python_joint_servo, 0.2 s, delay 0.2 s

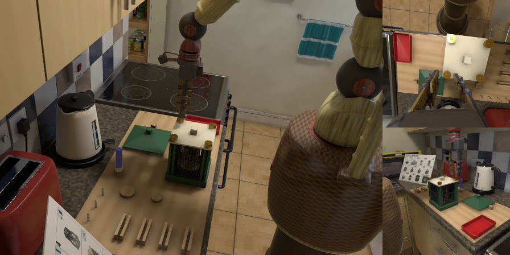R joints -12 7 34 100 0 38 168, 524 105 1137, 1 0 -100, -41 91 -1, 40. Torso joints 421. Camera 115 1074 1738, 30 -79 -54, -90 -42 11
arm.servo_j([-0.206, 0.120, 0.599, 1.749, -0.002, 0.655, 2.924])
arm.gripper.move(0.040)
torso.move(0.421)

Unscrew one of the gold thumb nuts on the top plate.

arm.servo_j([-0.207, 0.128, 0.601, 1.744, 0.003, 0.652, 2.917])
